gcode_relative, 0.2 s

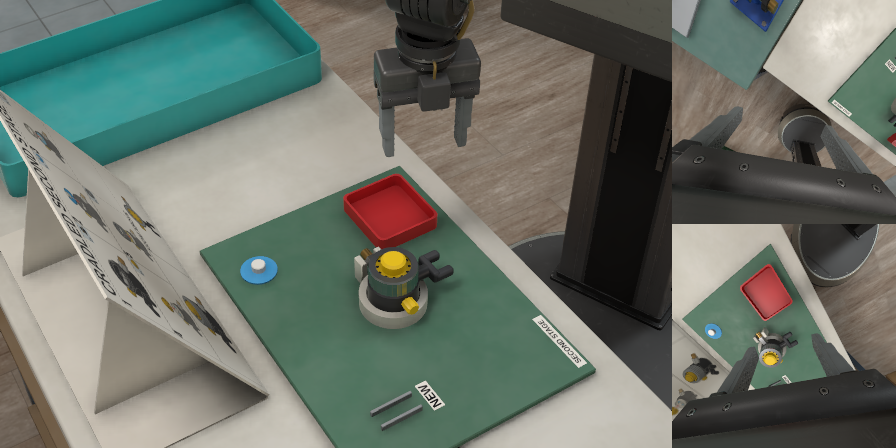R 478 -79 195, 0 0 -100, -73 69 0, 75. L 531 344 239, 0 0 -100, 0 -100 0, 110. Camera 1307 437 1024, -56 -44 -70, -59 80 -3

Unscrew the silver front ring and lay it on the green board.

T1 G91 G1 X22.3 Y5.4 Z-13.3 A0.0 B0.2 C-24.2 S75.0
